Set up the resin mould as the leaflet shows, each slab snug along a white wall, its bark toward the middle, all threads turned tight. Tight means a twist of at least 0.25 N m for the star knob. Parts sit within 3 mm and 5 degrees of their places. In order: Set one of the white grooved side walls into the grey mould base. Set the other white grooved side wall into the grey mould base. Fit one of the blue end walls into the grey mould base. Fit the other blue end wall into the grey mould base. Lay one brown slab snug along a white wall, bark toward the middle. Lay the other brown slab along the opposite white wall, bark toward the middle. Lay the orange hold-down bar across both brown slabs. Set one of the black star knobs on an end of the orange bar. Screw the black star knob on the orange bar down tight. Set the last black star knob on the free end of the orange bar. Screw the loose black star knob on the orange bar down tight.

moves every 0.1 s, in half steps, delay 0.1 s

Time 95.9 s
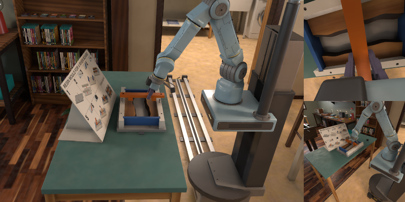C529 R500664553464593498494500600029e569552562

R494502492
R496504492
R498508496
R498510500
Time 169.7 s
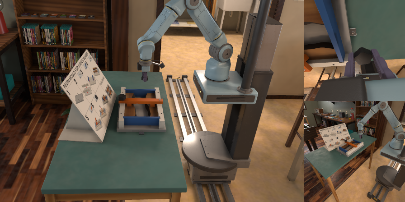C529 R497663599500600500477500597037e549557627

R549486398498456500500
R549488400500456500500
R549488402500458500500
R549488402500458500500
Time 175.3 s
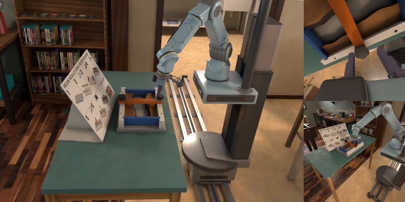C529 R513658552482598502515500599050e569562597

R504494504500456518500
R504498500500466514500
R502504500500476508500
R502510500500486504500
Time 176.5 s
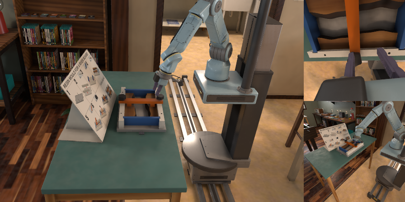C529 R511660556470595493479501598050e570558602

R522510518
R526510506
R526510494
R522510484
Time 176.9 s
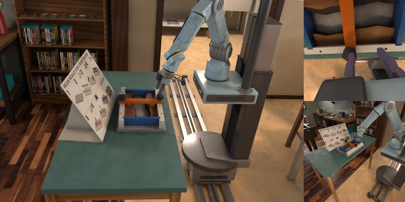C529 R515660559470595493480501598050e573555603

R510512476
R498512472
R484512474
R474512484
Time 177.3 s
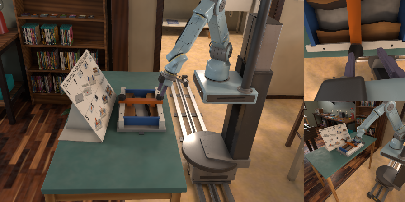C529 R516660554470595494479500598050e574556601

R470512498
R470512512
R476512524
R488512530
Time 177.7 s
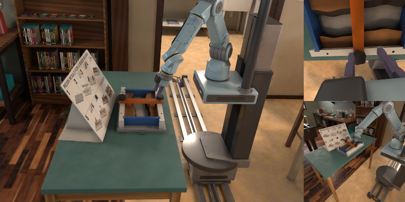C529 R512660553470595493479501598050e571558600

R502512532
R512512528
R522512520
R526512508
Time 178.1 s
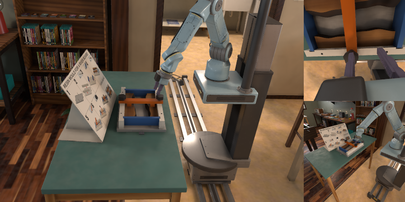C529 R512660558470595493479501598050e571556603

R526512494
R522512484
R512512476
R498512472
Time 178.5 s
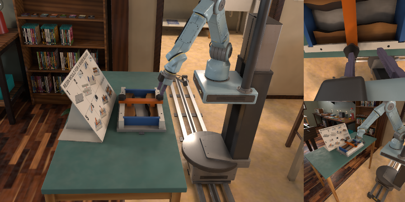C529 R517660557470595493480500598050e574556602

R484512476
R474512484
R470512498
R470512512
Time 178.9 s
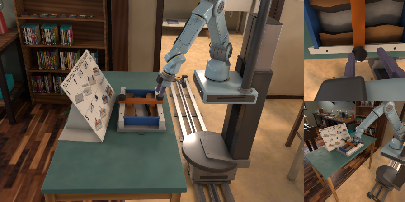C529 R514660553470595493479500598050e573558599

R476512524
R488512530
R502512532
R512512528
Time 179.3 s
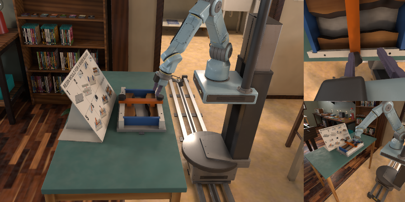C529 R511660556470595493479501598050e570558601

R522512520
R526512508
R526512494
R522512484
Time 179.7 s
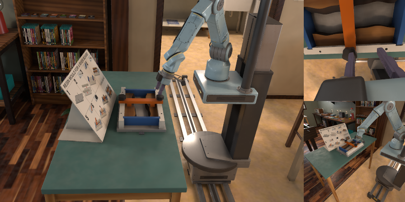C529 R515660559470595493479501598050e573556603

R510512474
R498512472
R484514476
R476514486
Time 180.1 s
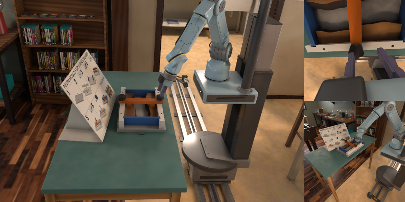C529 R516660555470595494480500598050e574557600

R470514498
R470514510
R476514524
R484514528
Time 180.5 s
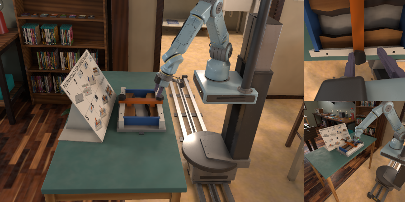C529 R511660554470595493479501598050e571559600

hold
hold
hold
hold
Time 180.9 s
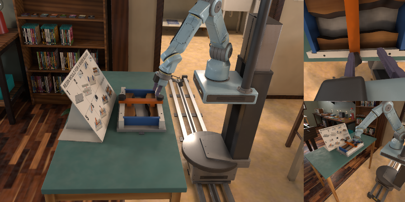C529 R510661556470595493479501598050e570558601

hold
R502514516
R510514526
R522514524
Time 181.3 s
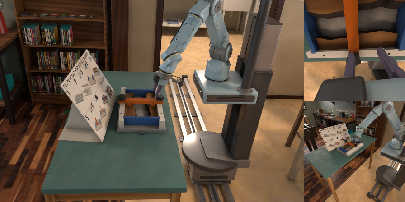C529 R511660557470595493479501598050e570558602

R528516512
R528516498
R524516486
R514516478
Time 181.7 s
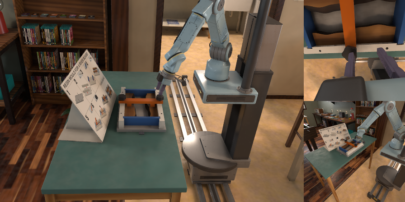C529 R515661558469595493479501598050e573556602

R504516472
R488516474
R476516480
R470516494
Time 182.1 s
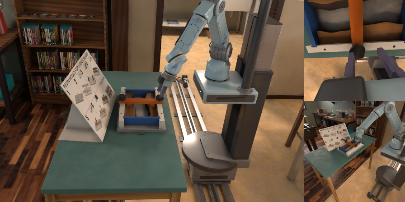C529 R516661554470595494479500598050e574557600

R470516508
R474516520
R482516530
R498516534
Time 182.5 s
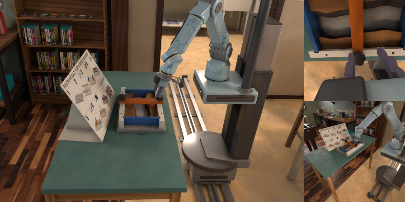C529 R511661554470595493479501598050e570559600

R510516532502502500500
R520516522
R524514514
R520500508
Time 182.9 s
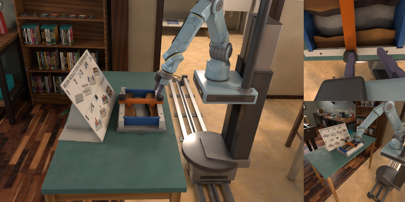C529 R513661559469595492480501598050e572556602

R512486504504498498500
R502480500502492496500
R502486496502484494500
R504498492502472490500
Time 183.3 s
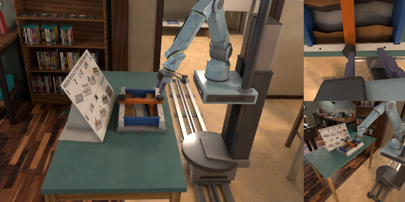C529 R515658559472596493476500597050e573554604

R508504488504460488500
R510506488508450484500
R512506486510442484500
R512504486512438484500
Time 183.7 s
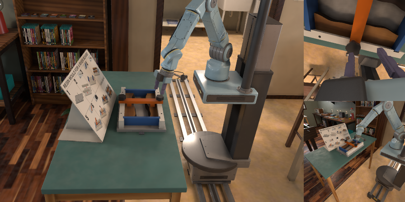C529 R517659557484598491446499584050e566555609

R512504486514440484500
R510506488514446488500
R508506490512454492500
R506508492508464494500
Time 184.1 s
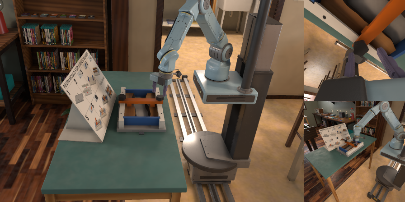C529 R519660554496600496419499558050e558559610

R504514496506476496500
R502526500504488498500
R502530498
R500522500
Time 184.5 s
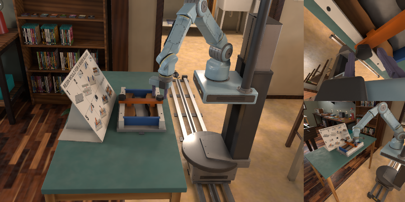C529 R520664553499600501409499541050e555563608

hold
hold
hold
hold
R498500498500508500497
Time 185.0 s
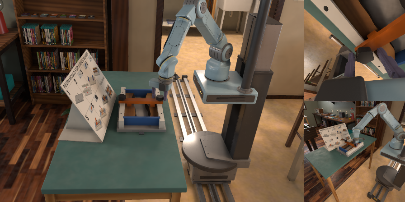C529 R520666553499600501409499541050e554564607

R496500496500516500493
R496500494500520500500
R496498494498518498481
R498498496498510498500
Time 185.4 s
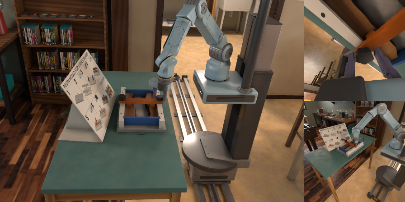C529 R519665552499600500414499551042e554564606

R498498500
hold
R502500498500502500500
R500500496500516500500
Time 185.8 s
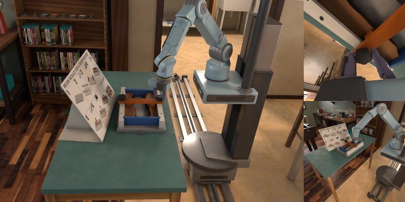C529 R519665553500600500416500554037e554564606

R498500494500532500500
R496500492500552500500
R494500490500566500500
R494500490502572500500
